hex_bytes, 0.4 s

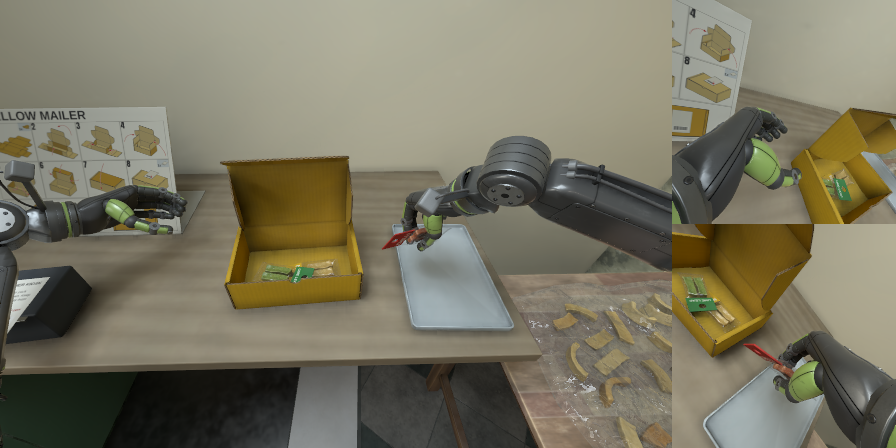R 152 371 378, 0 100 -2, -41 2 91, 7, tips 15 35 123, 24 57 125, 6 58 124, -10 42 59, -22 41 53. L -314 348 423, 88 46 7, 8 0 -100, 60, tips 15 -9 124, 21 -85 125, 3 -84 125, -12 -84 122, -28 -87 109. Base. Head -3 41. Camera 1353, 0 66 75, 100 0 0

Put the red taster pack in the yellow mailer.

CBA84B78F7EE7FEBB6F7580180E80A7F77E48078007EC8058008008008008008007F97FC7FC8008008005FE800800800800800800800800800800800800800800800800800800800800
